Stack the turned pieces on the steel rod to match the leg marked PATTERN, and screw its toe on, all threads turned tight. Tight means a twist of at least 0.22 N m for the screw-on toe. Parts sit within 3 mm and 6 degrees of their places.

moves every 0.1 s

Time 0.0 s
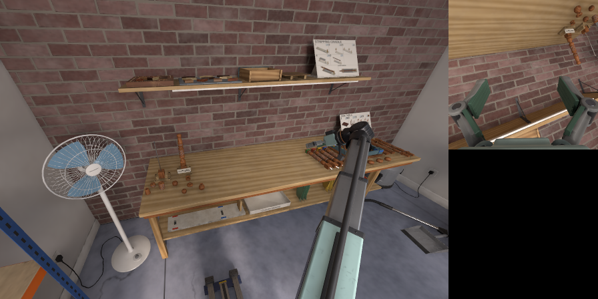C530 R616612456445562556418476447096e633584405

hold
B504500500
B514500500
B528500500
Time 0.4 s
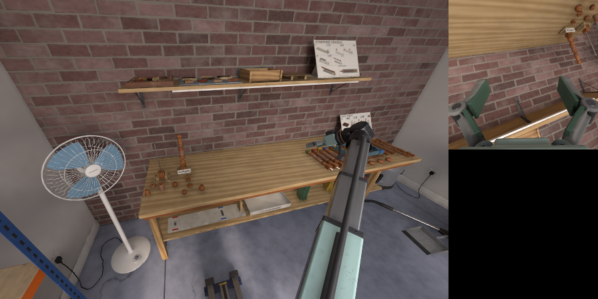C530 R616612458445562556418476447096e633584405

B542500500
B553500500
B559500499
B562500499
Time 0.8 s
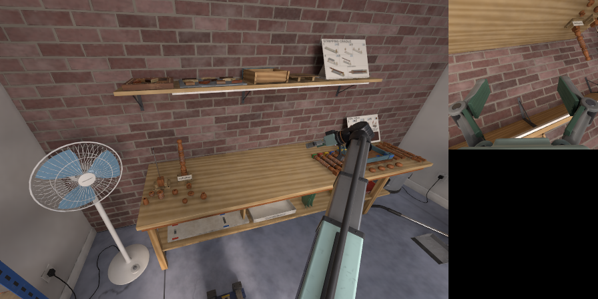C530 R622614453446562556418476448096e640585398

B562500500
B558500500
B551500500
B540500499
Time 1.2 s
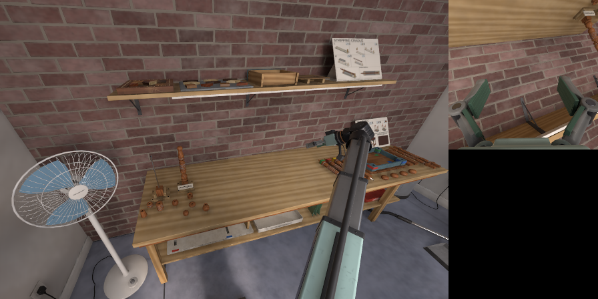C531 R618613451446563557418476449096e635585397

B528500500
B513500500
hold
hold
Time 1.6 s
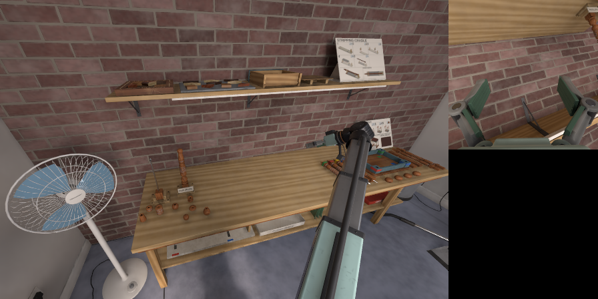C530 R621611452446562556418476448096e637582401

R493504502501498498500 B501500500
R484510506502495495500
R470518511504491491500
R457525514506488487496
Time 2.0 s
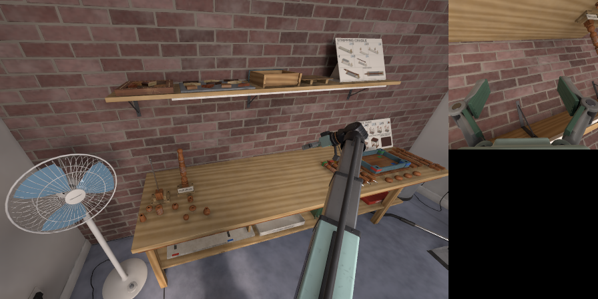C530 R615615454446564554420483442096e633584403

R445532518508484484500
R435538521510481481494
R430541520511479479500
R427541518511478478500
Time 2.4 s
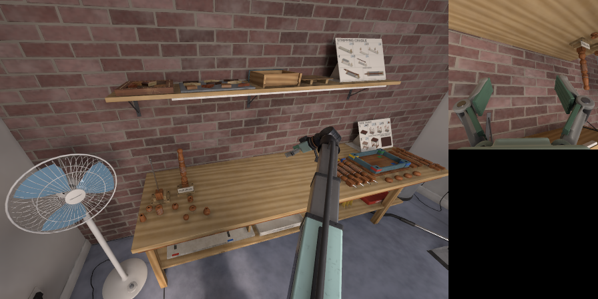C530 R594627461449570551434506425090e615592409

R425541514511477478500
R425541512511476478496
R424540508512474478500
R424539506512474478500
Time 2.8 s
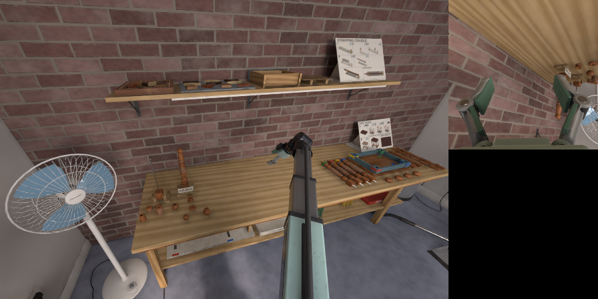C530 R569640465454576547461530413086e590601414

R424538502512473478500
R425537499512473478496
R426536496512472478500
R428535494512472478500
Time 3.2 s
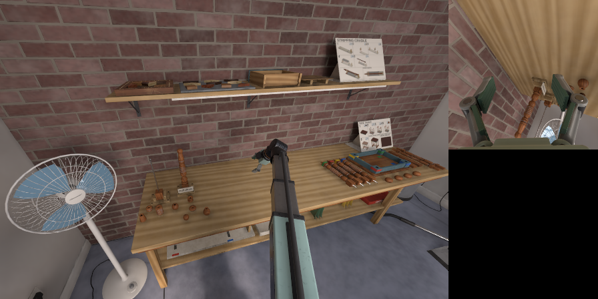C530 R544653465460580544499548412082e566609415

R429533491512471479500
R431532488512471479496
R432529486512471480500
R433528484512471480500
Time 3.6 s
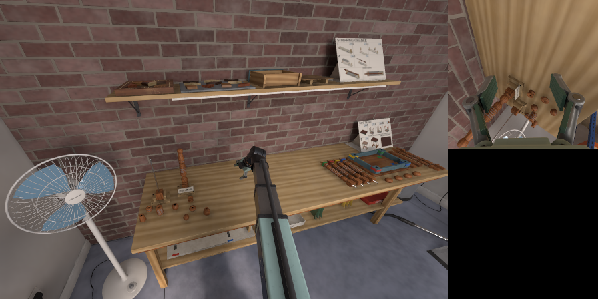C530 R521663461465583543539555426078e543617412

R435527482512471480500
R437526480513471480496
R439525478512470480500
R440524476512470481500
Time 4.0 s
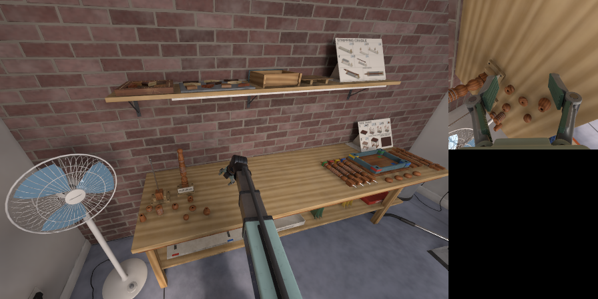C530 R500672454470585544572550453074e523624405

R441522475512470481500
R443522473512471481496
R445520472512471481500
R446519471512471482500
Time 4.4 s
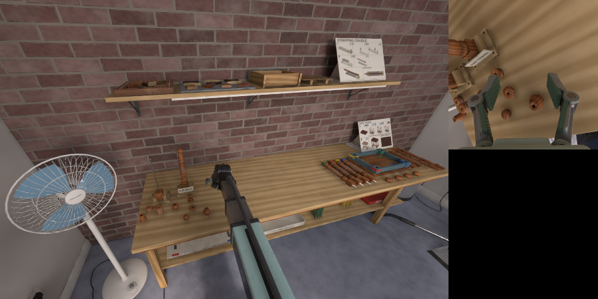C530 R484678447473585546591538482070e505630396

R448518470512471482500
R450517470512471483497
R452518469512471483500
R455522470511472484500
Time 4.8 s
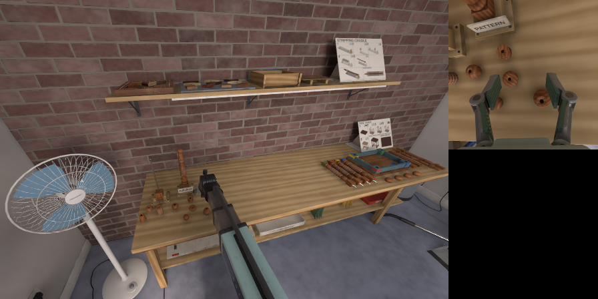C530 R465685435475583549596516522067e491636386

R460530472510476486500
R467538477508480488500
R478539484506486492500
R488533492
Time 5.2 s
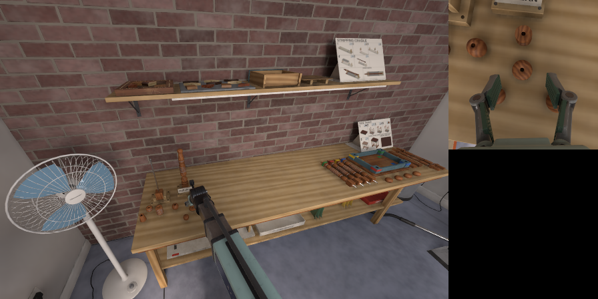C530 R455697428474582552590501543067e481646377

R495521496
hold
hold
hold
hold
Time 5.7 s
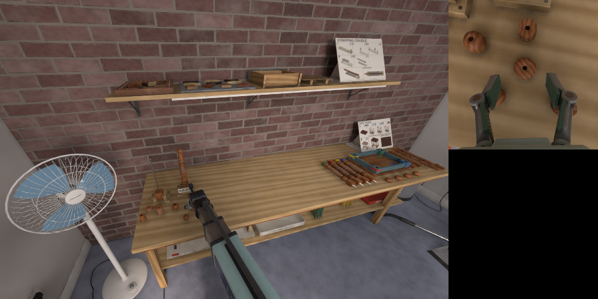C530 R454701428474582552589500545067e480650376

R499507505
R498514509
R496522514
R494525516
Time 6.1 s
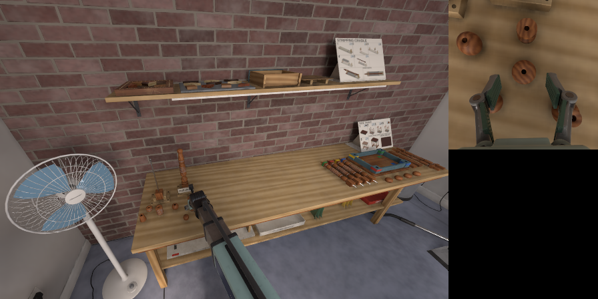C530 R453705431474582552589500545067e479653379

R494524516
R494521514500500499500
R496513509
hold
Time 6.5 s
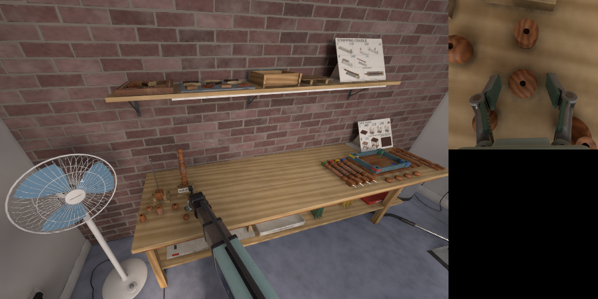C530 R452711435474582552589500545067e477659384

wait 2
R500501500500500500460
R500501500500500500460
R500500500500500500460
R500500500500500500460
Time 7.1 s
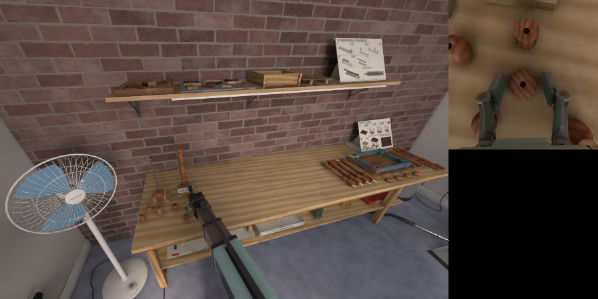C530 R451712435475582552589500545045e477660384

R500500500500500500460
R500500500500500500490
R500498500500500500490
R500491500500500500490
R499480500
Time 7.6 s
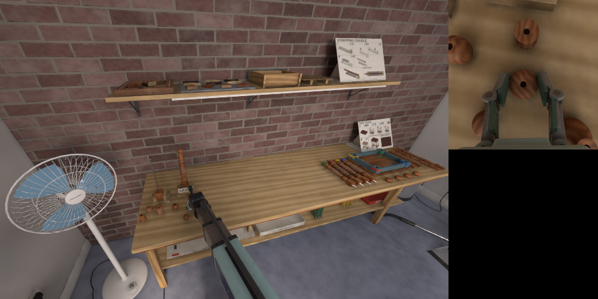C530 R451711435475582552589500545044e477659384

R495464501
R490451504500499500500
R481443507500498500500
R473440510500497500500
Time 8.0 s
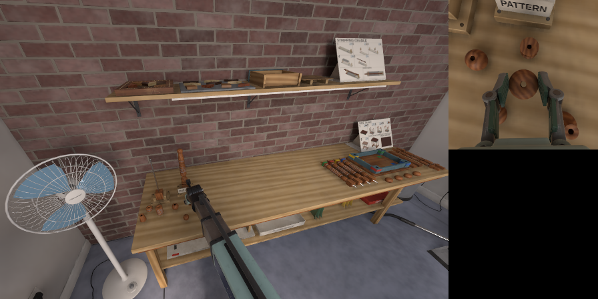C530 R450700436475582551589499545044e475648385

R467439512500496500500
R464439512500496500500
R464439513500496501500
R464439513500496501500
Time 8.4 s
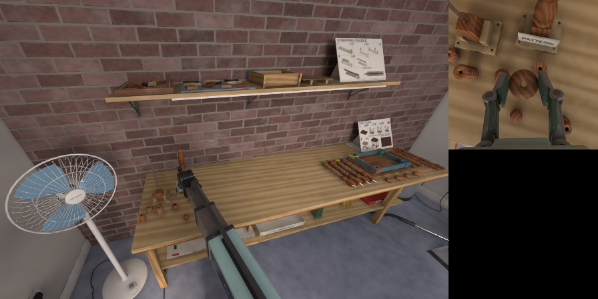C530 R439680439473582550587499549044e466630390

R464439513500496501500
R464439513500496500500
R464439513500496500500
R464439513501496500500
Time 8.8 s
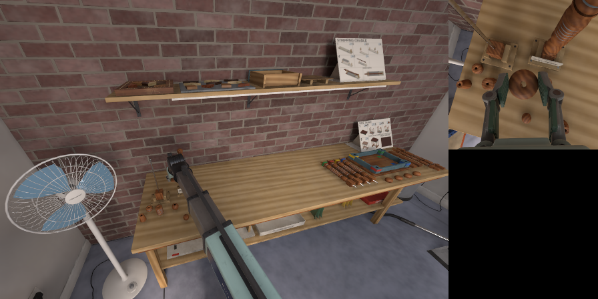C530 R426657444470582548585500553044e456613395

R464440513501496500500
R464440513500496500500
R462442513500496500500
R460446514500496501500
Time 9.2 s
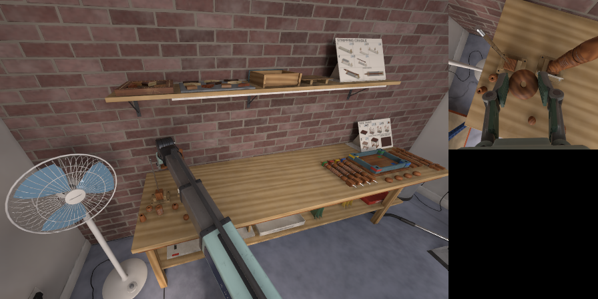C530 R414637448468582547582500557044e446596401

R456457516
R454469517500498500500
R458482515500498500500
R466491512
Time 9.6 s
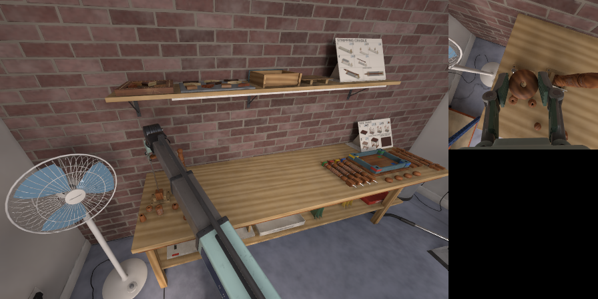C530 R399625453467582546581500559044e433585408

R480497507
hold
R496500501
hold
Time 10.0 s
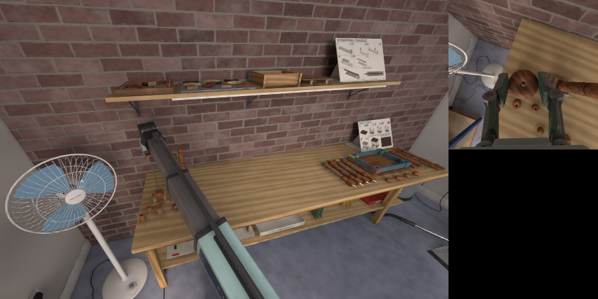C530 R394624455466582546580500560044e428584410

hold
R500505500499500502500
R500509500498500503500
R500513500498500504500
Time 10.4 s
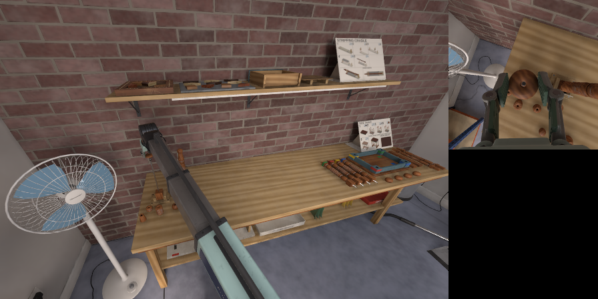C530 R394626455464582545580502560044e429585410

R500514500
R500513500499500502500
R500513500
R500516500
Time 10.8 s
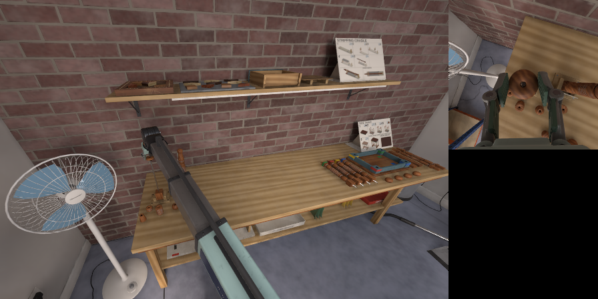C530 R394631455463582544580505560044e430589411

R500521500
R500530500
R500539500
R500548500
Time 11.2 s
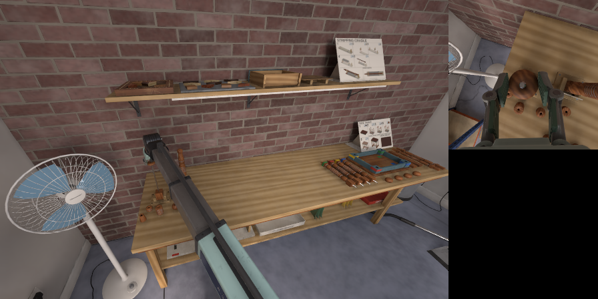C530 R394641455463582544580505560044e430597411

R500555500
R500558500
R501559500
R501560500
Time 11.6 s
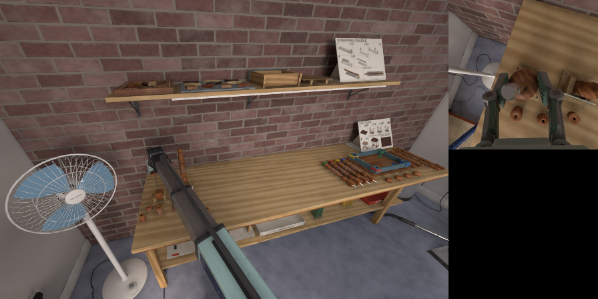C530 R394660455463582544580505560044e430613410

R501559500
R500560500
R500559500
R500556499
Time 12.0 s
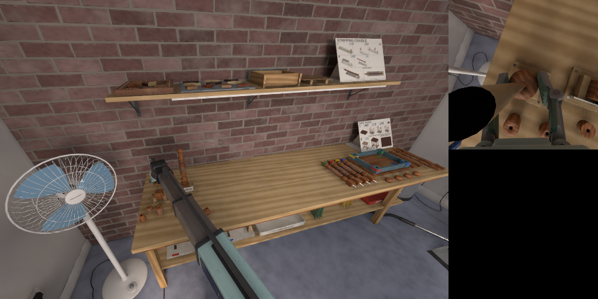C530 R394679455462582544580505560044e430631410

R501551499
R501539499
R500528500
R500516500
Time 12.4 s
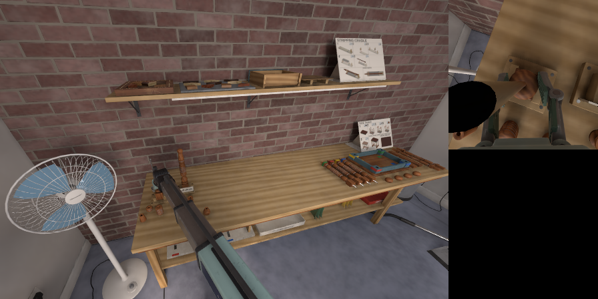C530 R394691455462582544580505560044e430643410

R500507500500500499518
hold
R500500500
hold
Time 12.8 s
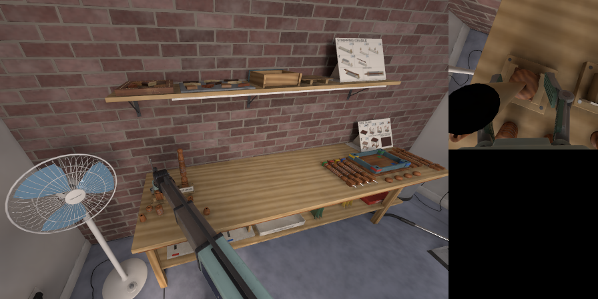C530 R394693455463582544580504560062e430645410

hold
hold
R505496493
R512492485
R524486474500501500500
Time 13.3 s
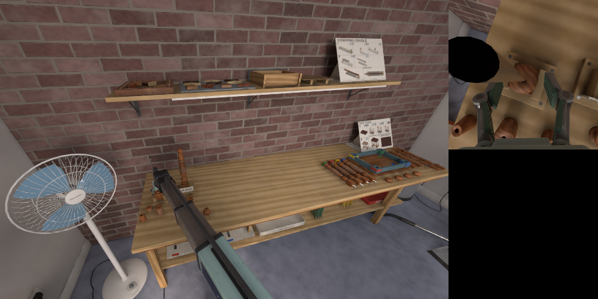C530 R396692454463582544580504560062e431644408

R536484466500502500500
R549488464499503500500
R559494466499505499500
R565500471498506498500
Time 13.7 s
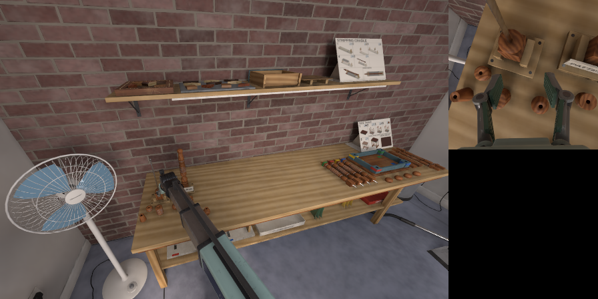C530 R410688443464582545582504557062e444640397

R567504474498507498500
R569505475498507497500
R569506476499507497500
R569506476499507497500
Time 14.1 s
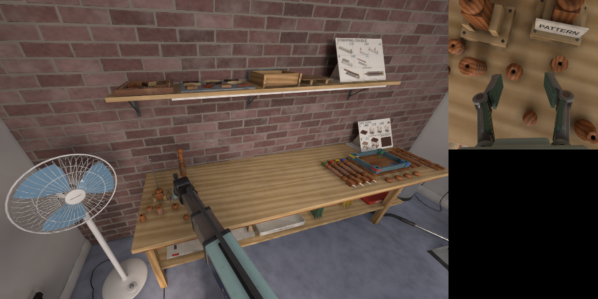C530 R435690433471584546587503550062e462640387

R569506476499507498500
R569506476498508498500
R569506476498508498503
R569506476498508497503
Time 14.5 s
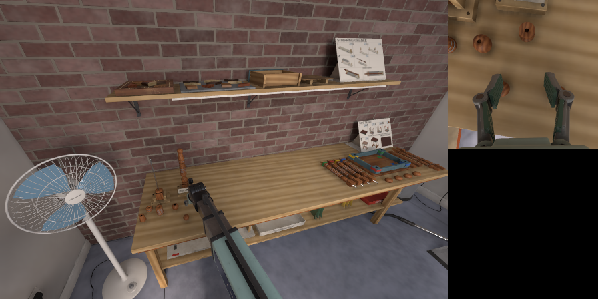C530 R458692426476585547591502542062e480641378

R567509477498507497500
R556520482499506497500
R541533490499504498500
R522541502
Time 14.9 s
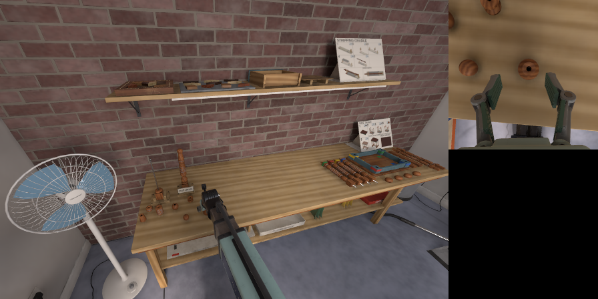C530 R475699420481586547593500536065e494645371

R506542511
R498536515
R496528513
R497517508500501500500
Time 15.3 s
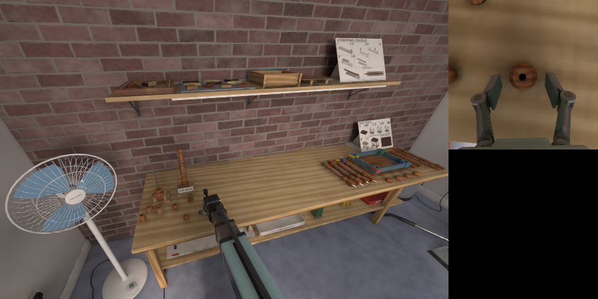C530 R476710424482587547593500536065e495655375

hold
R499502501
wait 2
R500500500500500500460
R500500500500500500460
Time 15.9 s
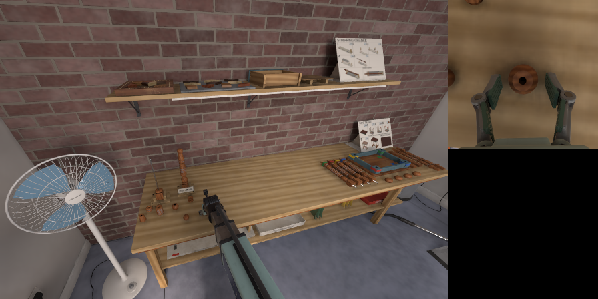C530 R475711425482587547594500535065e494657376

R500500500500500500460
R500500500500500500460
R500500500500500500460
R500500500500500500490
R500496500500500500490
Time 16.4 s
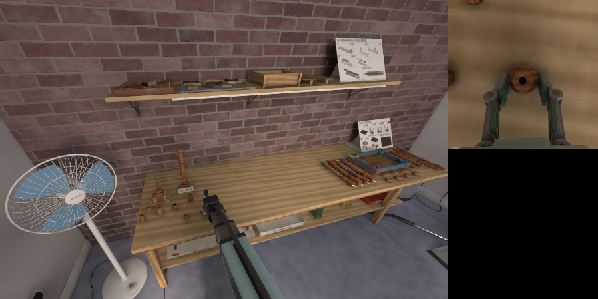C530 R475711425482587547594500535043e494657376

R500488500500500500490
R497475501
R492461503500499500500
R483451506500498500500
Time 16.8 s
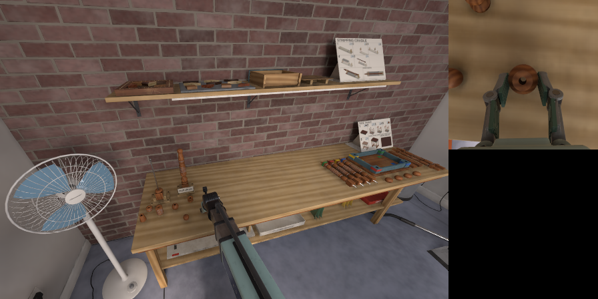C530 R474705425482587547594500535043e493651376

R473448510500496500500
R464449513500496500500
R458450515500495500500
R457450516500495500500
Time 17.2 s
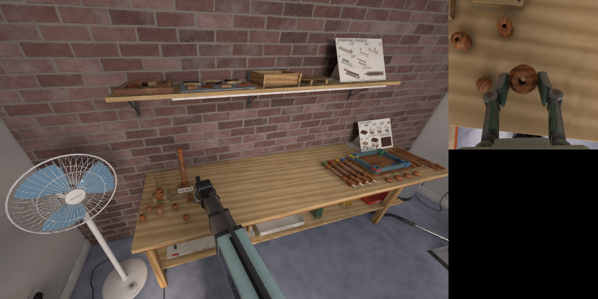C530 R464688429481587546592500539043e485637380

R456450516500495500500
R456451516500495500500
R456451516500495500500
R456451516500495500500
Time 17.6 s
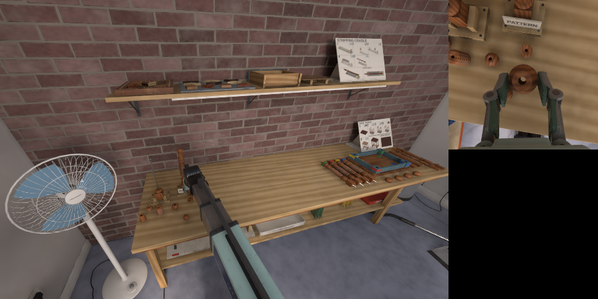C530 R451673433479587545590500544043e473623387

R456451516500494501500
R456451516500494501500
R456451516501495501500
R456450516501495500500
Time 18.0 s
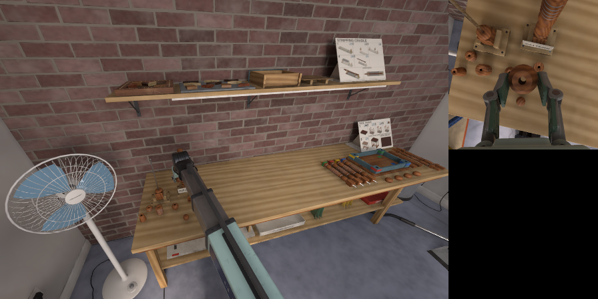C530 R437657439476587543587500549043e462609393

R456451516500495500500
R456450516500495500500
R456451516500495500500
R455453516500495500500
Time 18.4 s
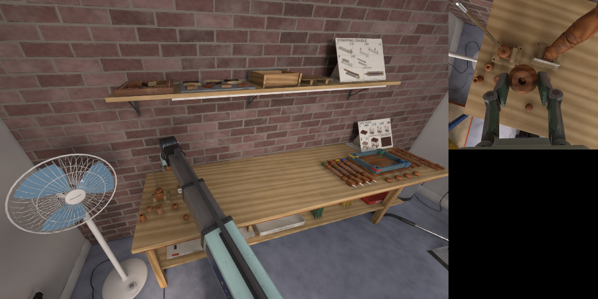C530 R421639444473587542584500555043e449595400

R454456517500495501500
R453464517500496501500
R452473518500497500500
R456484516500498500500
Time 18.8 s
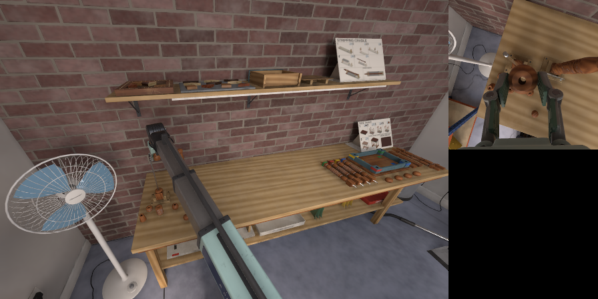C530 R406626450471587540581500559043e436583408

R462492513
R475497509
R486499505
hold
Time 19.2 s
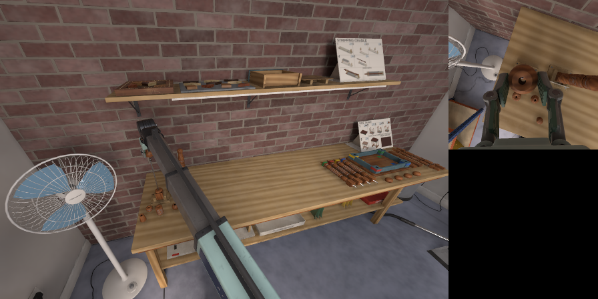C530 R395624454471587540580500559043e427581412

hold
hold
R500506500
R500511500499500501500
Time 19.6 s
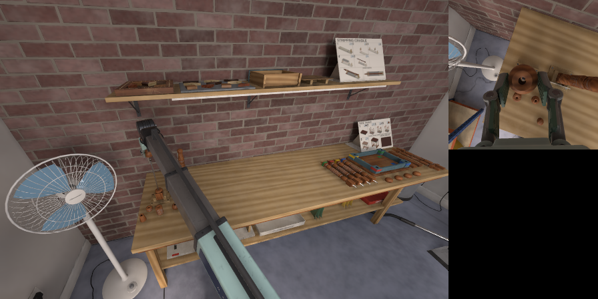C530 R395625454470587540580500559043e426582412

R501514500498500501500
R501514500
R500514500
R500515500
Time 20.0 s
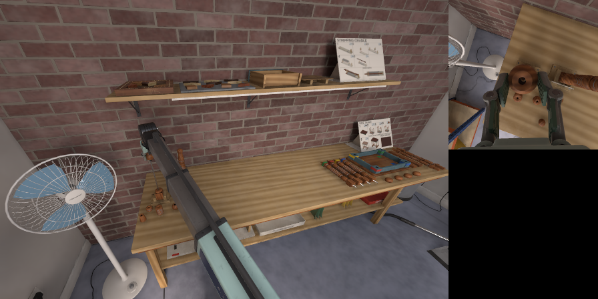C530 R395630454470587538580502559043e427585412

R500520500
R500528500
R500540500
R500550500
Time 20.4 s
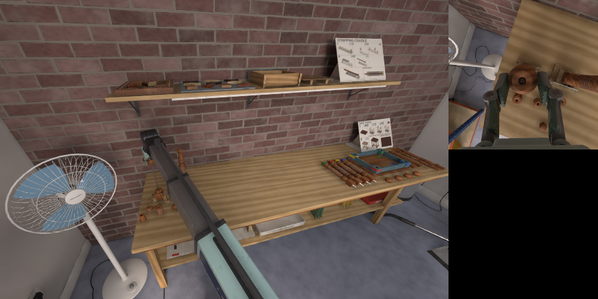C530 R395640454470587538580502559043e427593412

R500556500
R500560499
R501561499
R501560500
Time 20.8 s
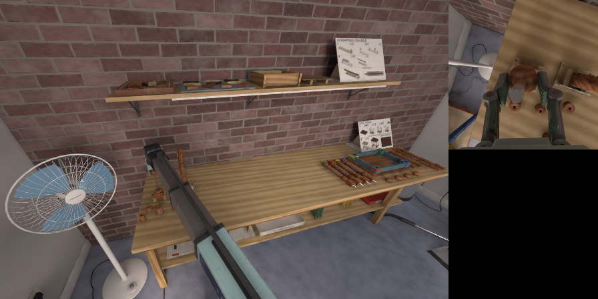C530 R395659454470587538580502559043e427610412

R501560500
R500560500
R500558499
R500552500
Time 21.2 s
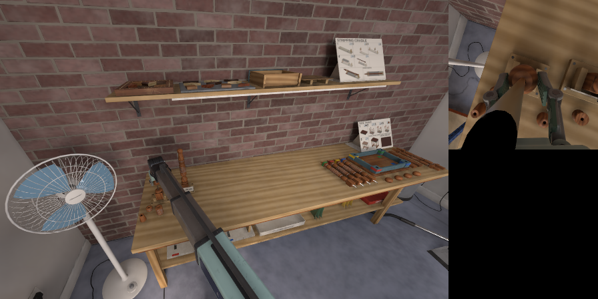C530 R395679454470587538580502559043e427627412

R500541500
R500529500
R500516500
R501508499500500500518
